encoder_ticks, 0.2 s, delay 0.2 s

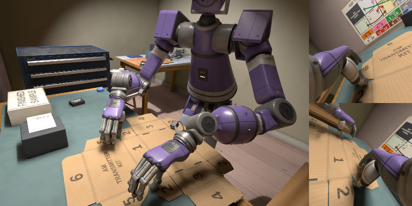R joints 46 20 -21 106 30 -64 -2, 558 -87 35, 22 13 -97, 84 49 25, 53, tips 18 14 125, 21 83 126, 4 82 125, -12 84 122. L joints 61 33 -45 91 7 -38 42, 662 133 44, 49 -10 -87, -85 20 -50, 57, tips 14 -11 124, 21 -83 126, 4 -83 126, -12 -83 122. Torso joints 421. Base. Camera 917 334 419, -74 -53 -41, -60 80 5
2571,2277,1808,3258,2388,1321,2021,53,18,14,125,21,83,126,4,82,125,-12,84,122,2746,2419,1540,3078,2129,1621,2524,57,14,-11,124,21,-83,126,4,-83,126,-12,-83,122,421,0,0,2048

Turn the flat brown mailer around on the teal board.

2369,2337,1810,3516,2345,1295,2064,63,16,4,124,21,83,126,4,83,125,-12,84,122,2822,2371,1444,3048,2245,1620,2437,64,15,-4,124,21,-83,126,4,-84,125,-12,-83,122,420,0,0,2048
